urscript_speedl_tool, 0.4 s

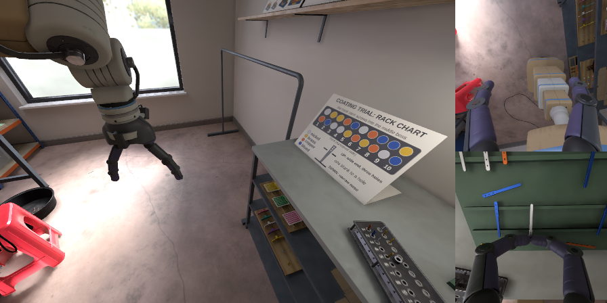R 622 488 45, 0 100 1, 23 1 -97, 0, tips 0 -9 130, 0 7 130. L -192 277 282, 0 100 0, 100 0 3, 126, tips 0 75 146, 0 -74 147. Base. Head -2 36. Camera 1335, 0 59 81, 100 0 0

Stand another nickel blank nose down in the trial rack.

speedl(in_tool([-0.082, -0.094, -0.108, 0.39, -0.30, 0.49]), a=5) # right
rq_move(255) # right
set_thumb([0.000, 0.000, 0.000]) # right
set_index([0.000, 0.000, 0.000]) # right
speedl(in_tool([0.000, -0.001, 0.000, 0.00, 0.00, 0.00]), a=5) # left
rq_move(0) # left
set_thumb([0.000, 0.000, 0.000]) # left
set_index([0.000, 0.000, 0.000]) # left
set_base([0.000, 0.000, 0.000])
set_head([0.00, 0.00])
